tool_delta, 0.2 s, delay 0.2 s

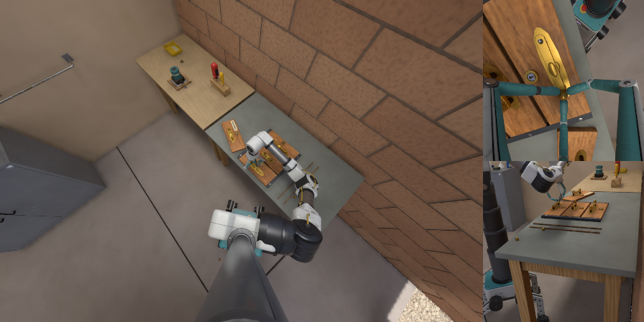R 67 1095 404, 0 100 -1, -99 0 15, 15, tips 0 -14 167, 12 6 167, -13 8 167. Base. Camera 1124, 0 93 36, 100 0 0

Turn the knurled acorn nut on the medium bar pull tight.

R499500500501500370505t500497500i503502500m498501500 B500500500
